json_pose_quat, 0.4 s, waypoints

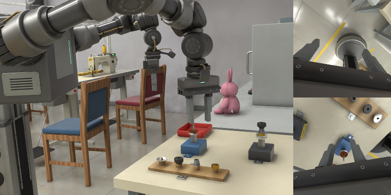R 578 -232 123, 0 0 -100, -95 -31 0, 42. L 445 259 155, 0 0 -100, 0 -100 0, 110. Camera 468 -1157 351, -4 98 -17, 100 3 -5
{"right": {"position": [0.578, -0.232, 0.123], "rotation": [0.000, -0.810, 0.587, -0.001], "gripper": 0.042}, "left": {"position": [0.445, 0.259, 0.155], "rotation": [0.000, -1.000, 0.000, 0.001], "gripper": 0.110}}

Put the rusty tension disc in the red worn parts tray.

{"right": {"position": [0.567, -0.169, 0.115], "rotation": [-0.001, -0.810, 0.586, 0.001]}, "left": {"position": [0.446, 0.259, 0.155], "rotation": [0.000, -1.000, 0.001, 0.001]}}
